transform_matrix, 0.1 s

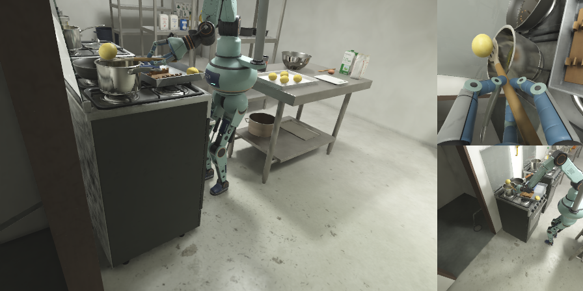R 595 256 1053, 84 -31 -45, -39 23 -89, 9, tips 0 -15 145, 5 4 146, -13 8 146. Base. Camera 1078 1317 1314, -56 -67 -49, -80 60 10
matrix: -0.384 -0.392 0.836 0.595 -0.921 0.232 -0.315 0.256 -0.070 -0.890 -0.450 1.053; gripper: 0.009; thumb: 0.000 -0.015 0.145; index: 0.005 0.004 0.146; middle: -0.013 0.008 0.146
base: 0.000 0.000 0.000

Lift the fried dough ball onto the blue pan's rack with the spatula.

matrix: -0.388 -0.387 0.836 0.594 -0.919 0.228 -0.321 0.255 -0.067 -0.893 -0.445 1.053; gripper: 0.008; thumb: 0.001 0.003 0.135; index: -0.016 -0.007 0.131; middle: 0.013 -0.010 0.125
